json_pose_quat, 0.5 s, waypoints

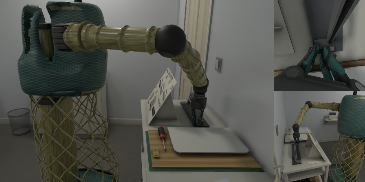R 739 -69 31, 0 0 -100, 95 -32 0, 14. Base. Camera 514 -1235 568, -10 95 -30, 99 11 1
{"arm": {"position": [0.739, -0.069, 0.031], "rotation": [0.001, 0.813, 0.582, -0.001], "gripper": 0.014}, "base": [0.000, 0.000, 0.000]}

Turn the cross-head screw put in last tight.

{"arm": {"position": [0.748, -0.069, 0.029], "rotation": [0.001, 0.595, 0.804, -0.001]}}
